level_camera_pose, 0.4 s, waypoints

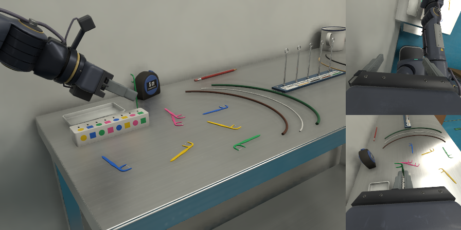R -106 216 644, 70 58 42, 52 0 -86, 5. L -461 -87 538, 13 99 11, 65 0 -76, 110. Camera 1089, -2 39 92, 100 6 0
R474554411570558542552500414005 L385478385513599511565500424110

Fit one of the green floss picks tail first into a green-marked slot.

R474556411570558542552500414000 L385478384513599511565500424110
